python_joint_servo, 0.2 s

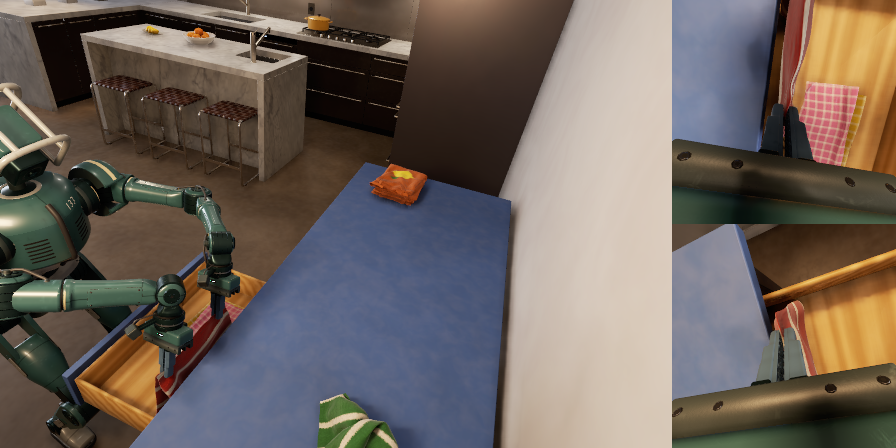R joints 107 10 -117 60 -82 90 141, 594 -149 884, 9 -36 -93, -99 8 -13, 3. L joints 87 20 -78 65 -87 81 -51, 594 53 884, 10 -34 -94, -99 7 -13, 4. Torso joints 270. Base. Camera 1110 -569 1761, -25 78 -57, 92 37 10
right.servo_j([1.870, 0.170, -2.050, 1.050, -1.429, 1.567, 2.465])
right.gripper.move(0.003)
left.servo_j([1.519, 0.348, -1.357, 1.140, -1.525, 1.413, -0.885])
left.gripper.move(0.004)
torso.move(0.270)
base.move(0.000, 0.000, 0.000)

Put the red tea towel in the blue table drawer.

right.servo_j([1.884, 0.195, -2.050, 1.122, -1.427, 1.570, 2.505])
right.gripper.move(0.005)
left.servo_j([1.514, 0.376, -1.363, 1.213, -1.533, 1.411, -0.840])
left.gripper.move(0.007)
